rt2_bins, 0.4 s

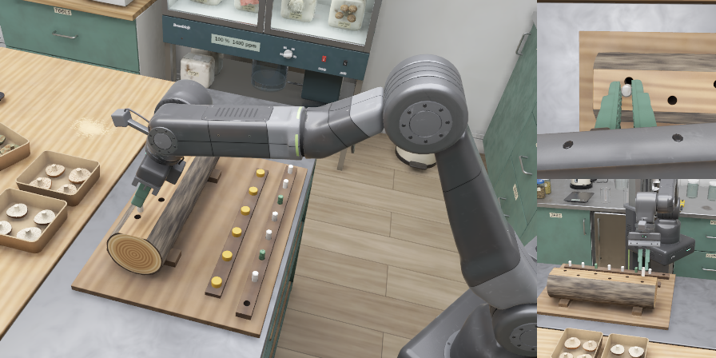R 449 -587 187, 27 -29 -92, -74 -67 0, 11. Camera 773 69 838, -54 -55 -64, -76 65 9

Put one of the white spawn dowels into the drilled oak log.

0 130 123 126 128 128 128 255
